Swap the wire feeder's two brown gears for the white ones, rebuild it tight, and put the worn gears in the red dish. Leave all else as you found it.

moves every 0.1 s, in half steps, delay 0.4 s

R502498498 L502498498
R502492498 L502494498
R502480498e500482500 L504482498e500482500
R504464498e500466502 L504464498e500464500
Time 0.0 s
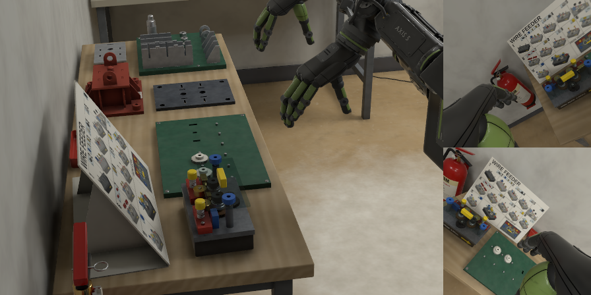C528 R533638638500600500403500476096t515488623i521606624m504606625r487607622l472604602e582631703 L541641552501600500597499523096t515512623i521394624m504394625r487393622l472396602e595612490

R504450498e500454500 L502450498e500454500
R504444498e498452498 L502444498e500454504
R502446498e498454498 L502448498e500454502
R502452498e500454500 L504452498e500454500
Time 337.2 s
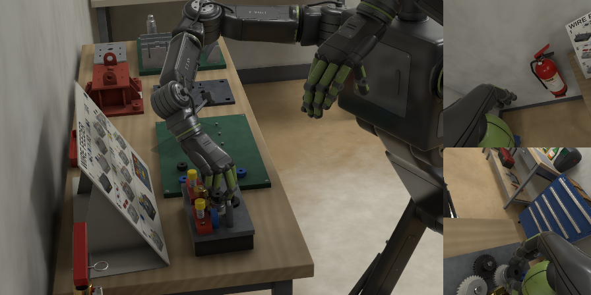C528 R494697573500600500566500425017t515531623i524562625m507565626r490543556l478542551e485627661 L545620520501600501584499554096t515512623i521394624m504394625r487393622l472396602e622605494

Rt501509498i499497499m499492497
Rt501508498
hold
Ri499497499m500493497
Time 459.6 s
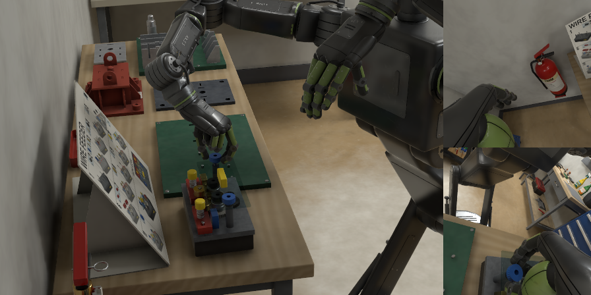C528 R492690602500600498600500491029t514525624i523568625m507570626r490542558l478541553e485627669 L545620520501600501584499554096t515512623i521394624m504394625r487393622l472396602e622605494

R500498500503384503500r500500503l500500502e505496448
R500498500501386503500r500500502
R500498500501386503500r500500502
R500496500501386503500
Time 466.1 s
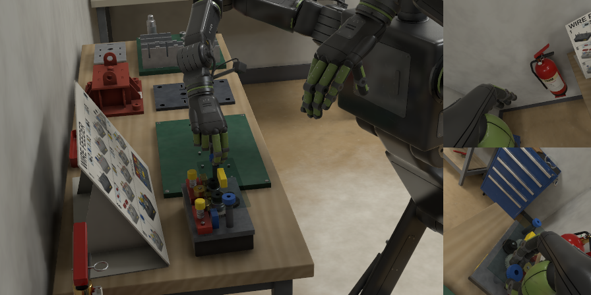C528 R492690602500600499530500405019t515530624i523563625m507565626r489543556l478542551e495622696 L545620520501600501584499554096t515512623i521394624m504394625r487393622l472396602e622605494

R501496503500480500500t500499500i500501500m500501500
R501498503500450500500t500497500i500503500m500503500e484524478
R501498503502418501500t500496500i500504500m500504500
R501500503502398501500m500503500
R500498500500388500500t500498500
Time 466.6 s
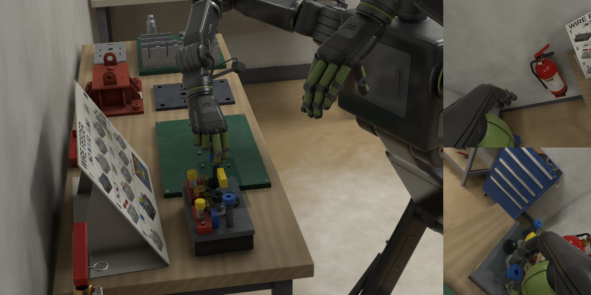C528 R492690602500600499536499407021t515530624i524564625m507566626r489543556l478542551e495622696 L545620520501600501584499554096t515512623i521394624m504394625r487393622l472396602e622605494

R500498500500386500500
R503498499499384502500t500499500i500501500m500500499r500499502l500498504
R503498499501386503500t500498500r500498506l500499503e486488396
R500498500501386503500i500501500r500499504l501497504
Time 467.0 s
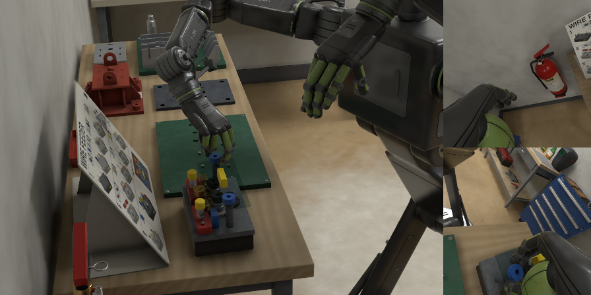C528 R492690603499600499587500451028t515526624i524568625m507570626r489543556l478542551e488627682 L545620520501600501584499554096t515512623i521394624m504394625r487393622l472396602e622605494

R500498500501386503500r500498506l501499504
R500500500503386503500r500499505l501499504
R500500500503386503500l500501503
R500498500501384503500l501500502
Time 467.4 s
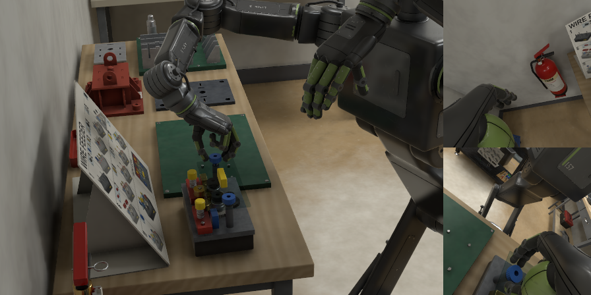C528 R491689602500600497594501534030t515524624i524569625m507570625r490541560l478540555e485626662 L545620520501600501584499554096t515512623i521394624m504394625r487393622l472396602e622605494

R500498500501384503500r500500501
R500498500501384503500
R502498501499386502500
R502498501499388502500e503476514
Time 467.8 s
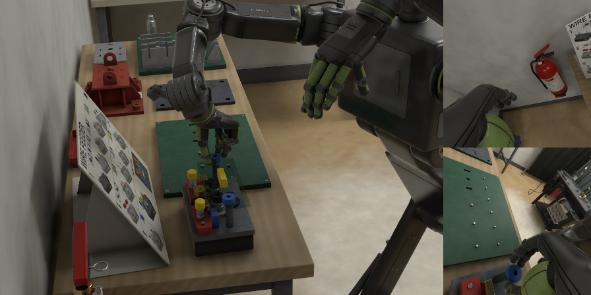C528 R491690602502600498537501593031t515524624i524569625m507570625r490540565l478539559e486625650 L545620520501600501584499554096t515512623i521394624m504394625r487393622l472396602e622605494

R501500503499388502500
R502498501499386502500
R504498502501386503500
R504498502501386503500
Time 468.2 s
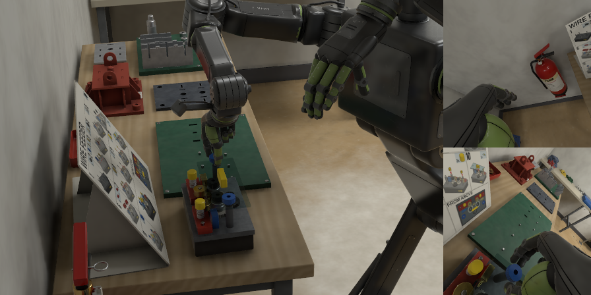C528 R491690602502600499455502589031t515524624i524569625m507570625r490540566l479539560e486621650 L545620520501600501584499554096t515512623i521394624m504394625r487393622l472396602e622605494

R505498504500386500500e508492597
R505498504500386500500
R503498503499386502500
R503498503500390500500
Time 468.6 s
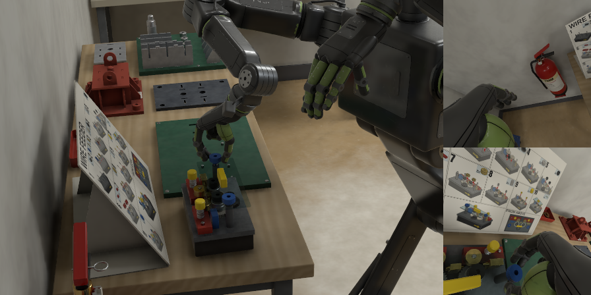C528 R492690602501600500403501525031t515524624i524569625m507570625r490540566l479539560e486618662 L545620520501600501584499554096t515512623i521394624m504394625r487393622l472396602e622605494

R500498504500398500500e535520605
R498498504497410501500
R499498502498420499500
R500496500498446499500
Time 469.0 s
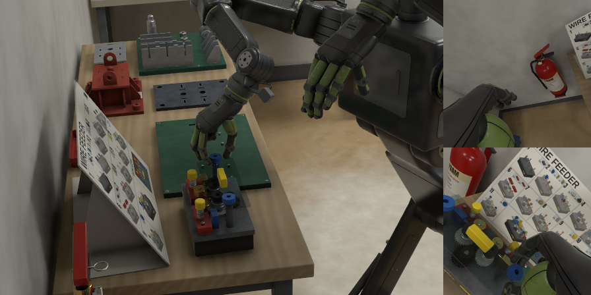C528 R493690602501600501417502444031t515524624i524569625m507570625r490540566l479539560e491620686 L545620520501600501584499554096t515512623i521394624m504394625r487393622l472396602e622605494

hold
R499498502498496499500
hold
hold
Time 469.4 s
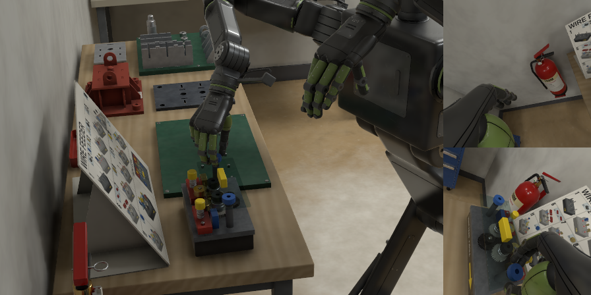C528 R493690602500600500460500408031t515524624i524569625m507570625r490540566l479539560e496622698 L545620520501600501584499554096t515512623i521394624m504394625r487393622l472396602e622605494

R503498499500504500500t500501501i500497500m500498500
R503498499500510500500t500504501i500495500m500495500
R503500499500520500500i500495500e495492487
R503500499501530498500t500503500i500499500m500498500
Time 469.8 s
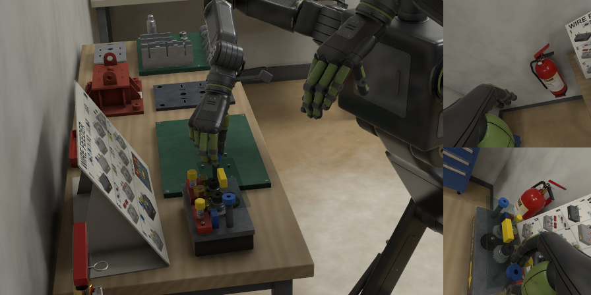C528 R493690602500600500462500408031t515524624i524569625m507570625r490540566l479539560e496623699 L545620520501600501584499554096t515512623i521394624m504394625r487393622l472396602e622605494

R503498499501550498500t501510497i499495498m499496498r500500499l500500499
R502498501500570500500t502521493i499490497m499490496r500500497l500500498
R500498500500592500500t503526490i498488496m499487494l501500497e466504422
R500498500500606500500t503527489i498487496m500485494r500500497
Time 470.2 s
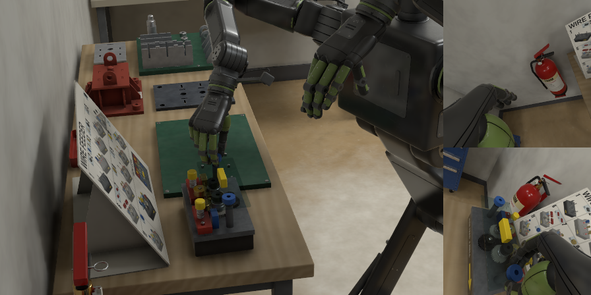C528 R493690602501600500449500414023t515528625i524565625m507567625r490540566l479539560e495622697 L545620520501600501584499554096t515512623i521394624m504394625r487393622l472396602e622605494

R500498500500614500500t502526490r500500497l501501497e468484377
R498498499500616500500i498486495e480476371
R499496502501616498500t501524491i499488496m499486495r500500497l500500498
R499498502501618498500t501521492i499490497m499488496r500501497l500500498e502474394
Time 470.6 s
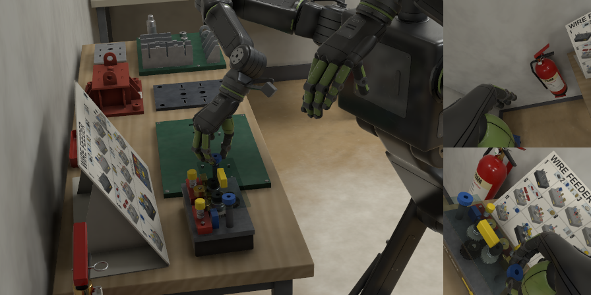C528 R493690602502600500408502461018t516532623i523563625m506566625r490540563l479539557e489622682 L545620520501600501584499554096t515512623i521394624m504394625r487393622l472396602e622605494

R499498502501616498500t501518494i499492498m499490497l500500498
R500496504503618499500t500515495i499494498m499491497r500501497l500501498
R500498504501616498500t500512496i499495498m499492497r500501498
R500498504501616498500t499510497m500493497l500501499
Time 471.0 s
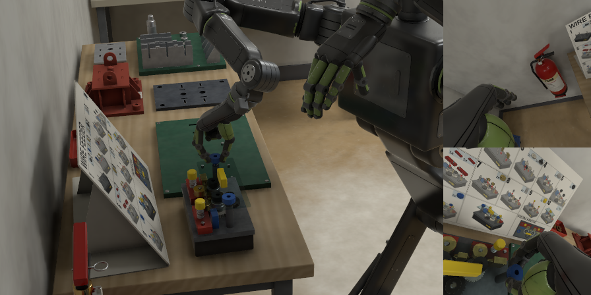C528 R492690601502600499410503543018t516531624i524562625m507566625r490540559l479539554e486617658 L545620520501600501584499554096t515512623i521394624m504394625r487393622l472396602e622605494

R502498505498616499500t499508498i499496499r500501499l500501499e498518490
R502498505498616499500t500513497i499494499m500491497r500501499l500501499
R504498506498616499500t500516495i499493498m499490497
R505498504499616497500
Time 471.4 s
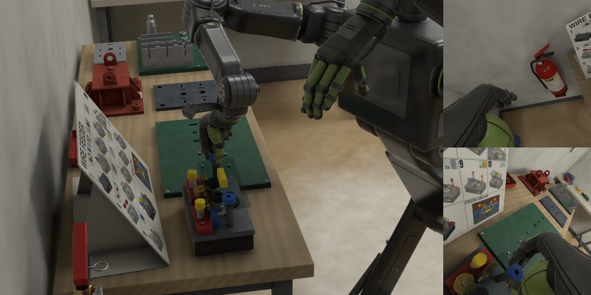C528 R491690602502600499474502597019t516531624i524563625m506566625r490542557l478540552e487621648 L545620520501600501584499554096t515512623i521394624m504394625r487393622l472396602e622605494

R505498504499616497500t500514495i499495498m499492497e494510543
R505498504499616497500t499512497i499496499m500494498
R506498502498616499500t499510497i499497499
R506498502500614500500t499511497
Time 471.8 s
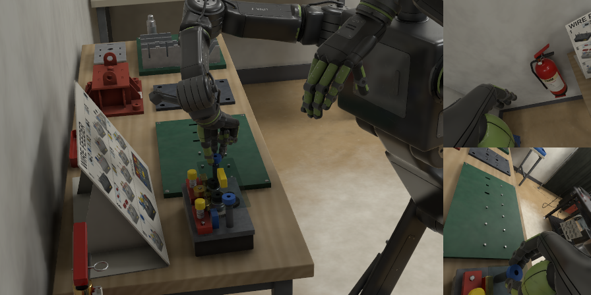C528 R491690602500600498557501582018t516530624i524562625m506565625r490542556l478541551e485624652 L545620520501600501584499554096t515512623i521394624m504394625r487393622l472396602e622605494

R504498502500616500500
R504498502499616497500m500495498e518498599
R504498502498616499500
R504498500498614499500
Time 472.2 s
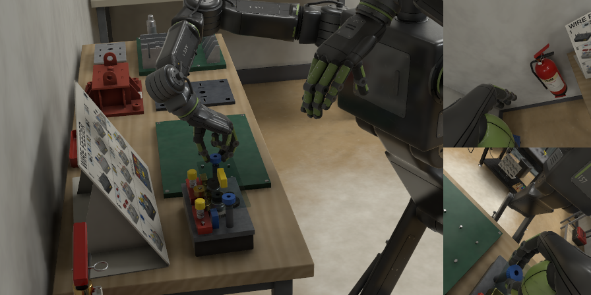C528 R491690603499600498599501511019t516530624i524562625m506565625r490542556l478541551e485626667 L545620520501600501584499554096t515512623i521394624m504394625r487393622l472396602e622605494

R503498499498606499500t501512496m499493497
R503498499498598499500t502513496i499496499e531480559
R503496497498572499500t502514496i499494499m500490497
R503496499498534499500t502516495i499492498m500489496
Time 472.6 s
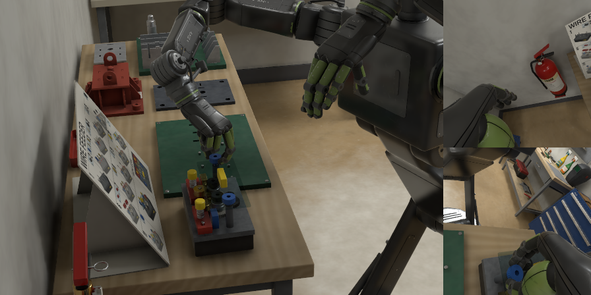C528 R492690603499600499573500432019t514530624i524562625m507566625r490542556l478541551e490625687 L545620520501600501584499554096t515512623i521394624m504394625r487393622l472396602e622605494

R501496498498510499500t502517495
Rt501516495i499494498m499491496
Rt501513496i499496498m500492497
R502496501500496500500t500507498i499498499m500496498
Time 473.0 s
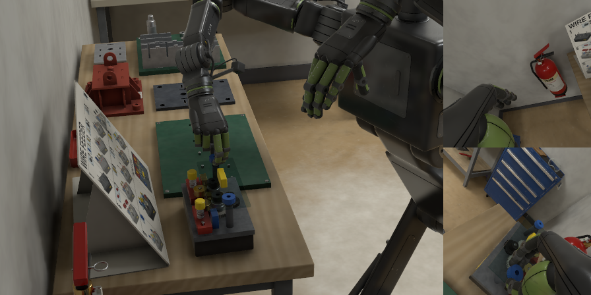C528 R493690602500600499530499405018t515530624i524561625m507566625r490542556l478541551e495622696 L545620520501600501584499554096t515512623i521394624m504394625r487393622l472396602e622605494

R502498501502488501500t499500500i500499500m501500500
R502498501502466501500t500498500i500502500m500502500e487518484
R501498503502432501500t500496500i500504500m500504500
R499500502500406500500t500496500i500504500m500504500
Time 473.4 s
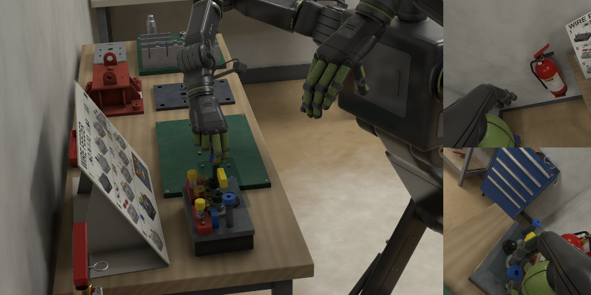C528 R493690602500600499530499405019t515530624i524562625m507566625r490542556l478541551e495622696 L545620520501600501584499554096t515512623i521394624m504394625r487393622l472396602e622605494

R500500500500392500500m500503500
R500498500499386502500i500503500m500501500r500498503l501498502
R502498501499386502500t500499500i500503500r500498506l501498505
R502498501502386501500r500498506l501498505
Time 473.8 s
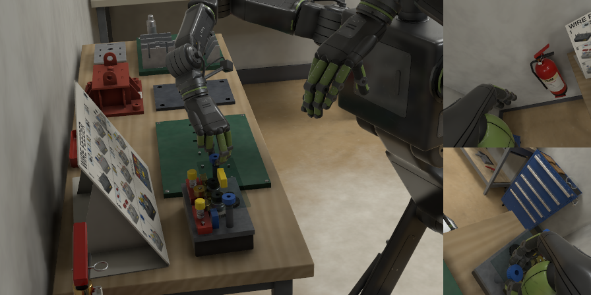C528 R492690603500600499568500427026t515526624i524566625m507569625r490542556l478541551e491626689 L545620520501600501584499554096t515512623i521394624m504394625r487393622l472396602e622605494

R502498501501384503500t500499500r500500503e489488395
R500498500501384503500i500501500r500500502l500500502
R500498500501386503500r500500502l500500502
R500498500501384503500
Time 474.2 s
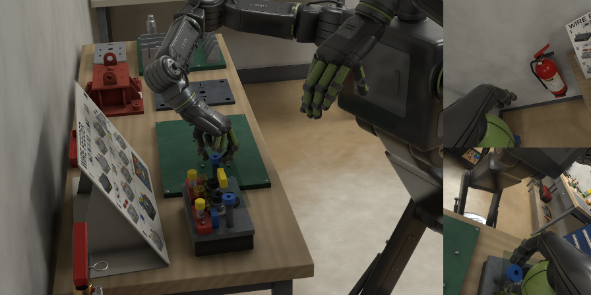C528 R492690602500600498600500502030t515525624i524569625m507570625r490540561l479539555e485628670 L545620520501600501584499554096t515512623i521394624m504394625r487393622l472396602e622605494

R499498502501384503500r500500502l500500502
R499498502500386504500r500500502
R500498500500386504500
R503498499501384503500
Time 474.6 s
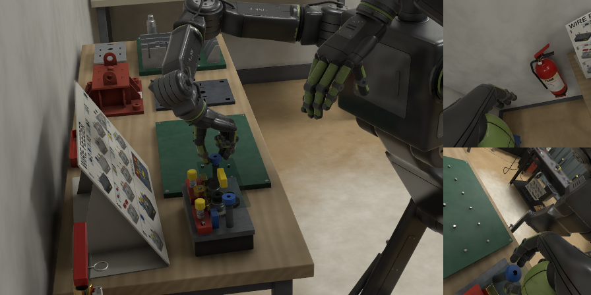C528 R492690602502600497564501577031t515524624i524570625m507570625r490540564l479539558e485625653 L545620520501600501584499554096t515512623i521394624m504394625r487393622l472396602e622605494

R502498501501386503500
R502498501501386503500
R502500501499386502500e502478531
R504498502499384502500
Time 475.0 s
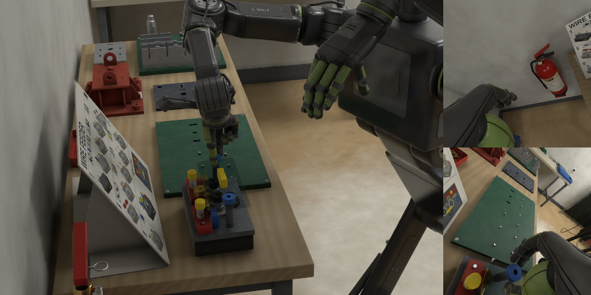C528 R491690602502600498485502599031t515524624i524570625m507570625r490540566l478539559e486623648 L545620520501600501584499554096t515512623i521394624m504394625r487393622l472396602e622605494

R503498503499386502500
R503498503500388500500
R503498503500388500500
R503498503499388502500e519506617
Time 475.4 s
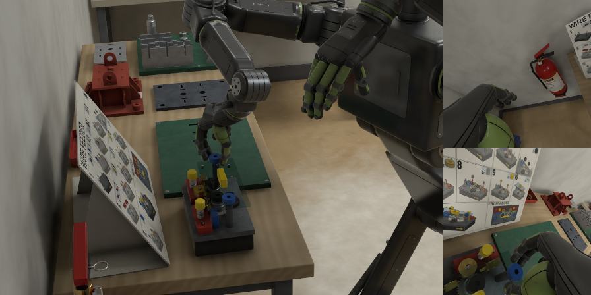C528 R492690601502600499415502553031t515524624i524570625m507570625r490540566l478539559e486619655 L545620520501600501584499554096t515512623i521394624m504394625r487393622l472396602e622605494

R503498503499388502500
R503498503499392502500
R500498504497404501500
R498498504498416499500e530512567
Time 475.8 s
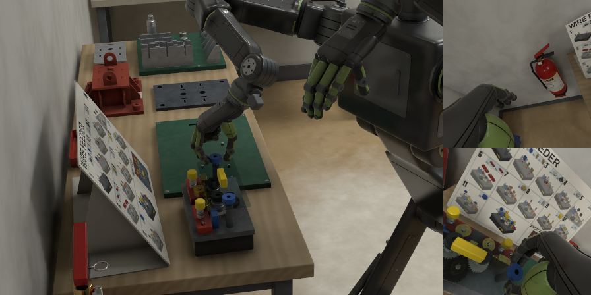C528 R493690602502600500404502473031t515524624i524570625m507570625r490540566l478539559e488619677 L545620520501600501584499554096t515512623i521394624m504394625r487393622l472396602e622605494

R499498502498430499500
R498496499498460499500
R500498500498488499500
hold
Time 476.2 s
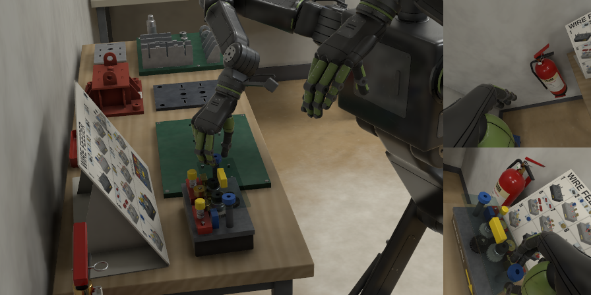C528 R493690602500600501446501416031t515524624i524570625m507570625r490540566l478539559e495622696 L545620520501600501584499554096t515512623i521394624m504394625r487393622l472396602e622605494

hold
R501496503500504500500t500504500i500496500m500495500
R499496502500510500500
R500498500500520500500t500504500i500496500m500495500
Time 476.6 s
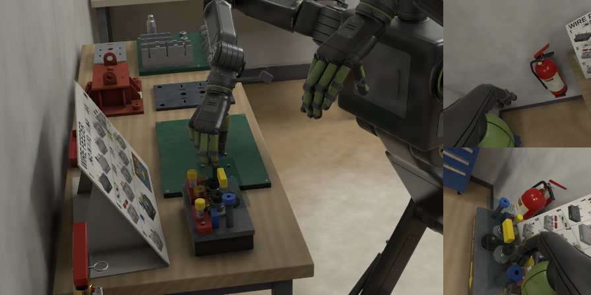C528 R493690602500600500462500408031t515524624i524570625m507570625r490540566l478539559e496623699 L545620520501600501584499554096t515512623i521394624m504394625r487393622l472396602e622605494

R502500501500530500500t500501500i500499500m499499499
R502500501501548498500t501510498i499496499m499494498r500500499e487490470
R502498501501568498500t502522492i498490497m499488495r500500497l501500498
R501498498500592500500e464500421
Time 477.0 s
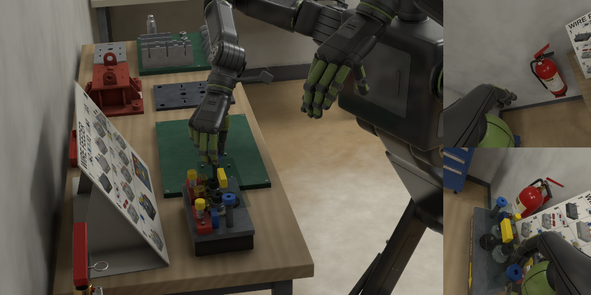C528 R493690602501600500455500411024t515528624i524566625m507567626r490540566l478539559e496623698 L545620520501600501584499554096t515512623i521394624m504394625r487393622l472396602e622605494

R501498498500608500500t502522492i498489497m500488495r500500497l501501497
R499498497500616500500t502524491i498488496m500486494r500500497
R498496499501616498500t502526489i498487495l500500498e481476372
R498496499501616498500t503528488m499486494r500500497l500500498
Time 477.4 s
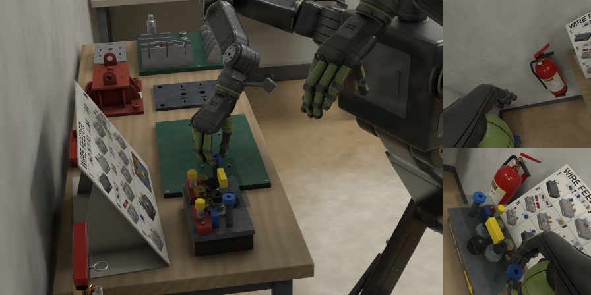C528 R493690602502600500419501442019t516532623i524565625m506565625r490540563l479539558e491622688 L545620520501600501584499554096t515512623i521394624m504394625r487393622l472396602e622605494

R497496501503616499500t503526489i498489496m499487494l500500498e503470392
R499496502503618499500t503524490i498490497m500488495r500501497l500501498
R498496504500618500500t502522491i498490497l500501498
R498496504499616497500t502521492i498491497m500489496l500501498
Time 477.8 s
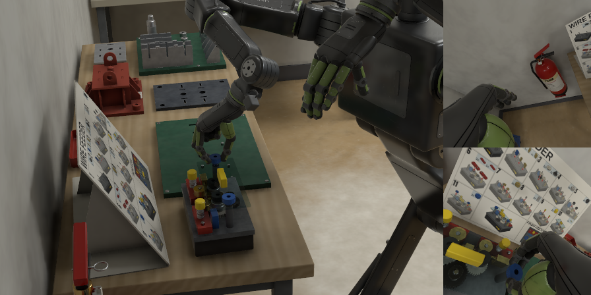C528 R492690602502600499403502523018t515531623i524563624m506565625r491540560l479540555e486619663 L545620520501600501584499554096t515512623i521394624m504394625r487393622l472396602e622605494

R498496506499618497500t502520493r499501498
R499496506501618498500t502519493i499491497m500490496l500501499e498516488
R499496506501616498500i499492498m500490496r499501499l500501499
R502496505499616497500m500491496r500502499
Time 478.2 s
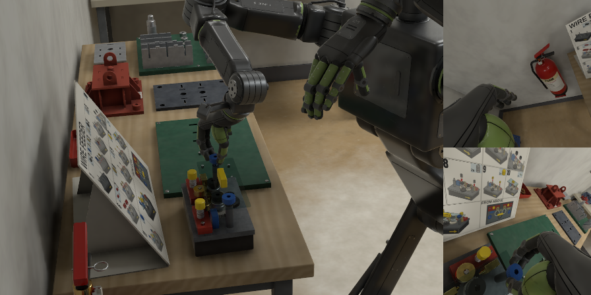C528 R491690602502600498454502589018t515531623i524564624m506565625r491541558l479541552e487620649 L545620519501600501584499554096t515512623i521394624m504394625r487393622l472396602e622605494

R501496507498616499500t502519494
R501498507498616499500e495508548
R504498506498616499500t501518494i498493498
R504496506498616499500
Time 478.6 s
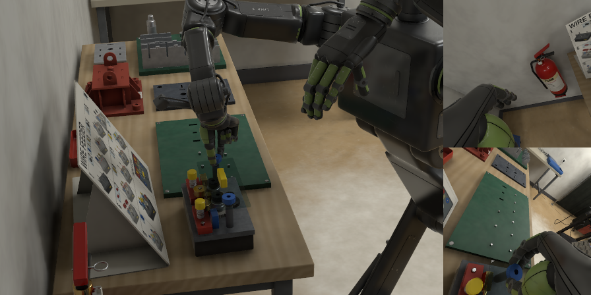C528 R491690602501600498538501592018t516531623i524564625m506565625r490542556l478542551e486624649 L545620519501600501584499554096t515512623i521394624m504394625r487393622l472396602e622605494

R504496506499616497500t501518494m500492497
R505498504499616497500i499494498
R506496502498616499500e518498599
R506496502497618501500
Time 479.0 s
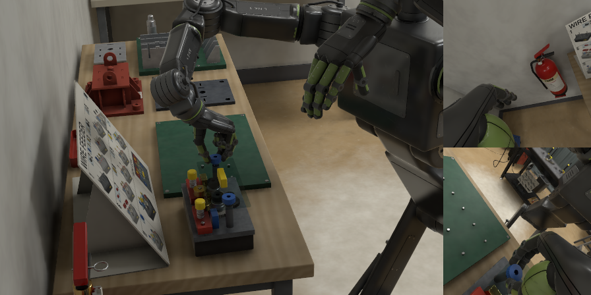C528 R491690602500600498595501532019t515530624i523563625m506564625r490543556l478542551e485626662 L545620520501600501584499554096t515512623i521394624m504394625r487393622l472396602e622605494

R506496502497616501500
R504496502496608498500e534486582
R504496500496598498500
R504496500497572501500t504518494i499492498m500489496
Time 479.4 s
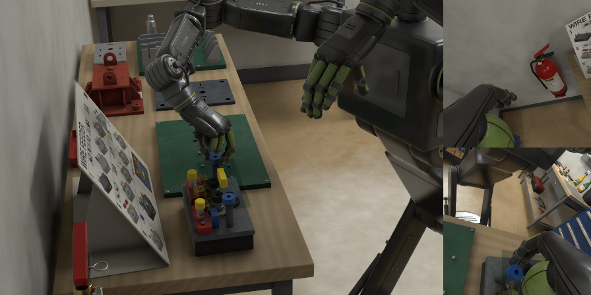C528 R492690603499600500586500449019t514531623i524564625m506565625r490543556l478542551e488626682 L545620520501600501584499554096t515512623i521394624m504394625r487393622l472396602e622605494

R504496500497536501500
R503496499
hold
hold
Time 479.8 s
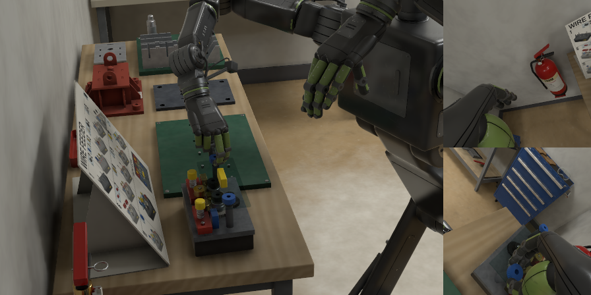C528 R492690603500600500534500406019t514531623i524564625m506566625r490543556l478542551e495622696 L545620520501600501584499554096t515512623i521394624m504394625r487393622l472396602e622605494

Rt503517494i498493497m500491496
Rt503516495i498494498
hold
R504496500
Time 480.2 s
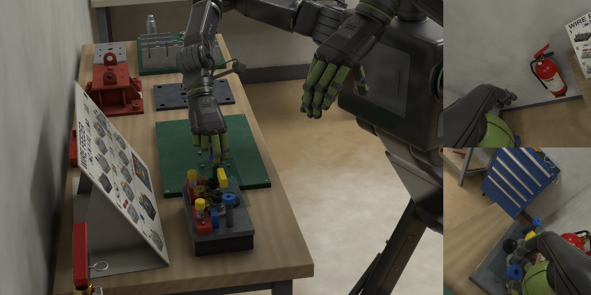C528 R492690602500600499529499404019t515531623i524564625m506565625r490543556l478542551e495622697 L545620520501600501584499554096t515512623i521394624m504394625r487393622l472396602e622605494

Rt503518494i499492498m500490496
hold
hold
R504496500500492500500t501510497i499496499m500495498
R504496500500478500500t499500500i500501500m499500500
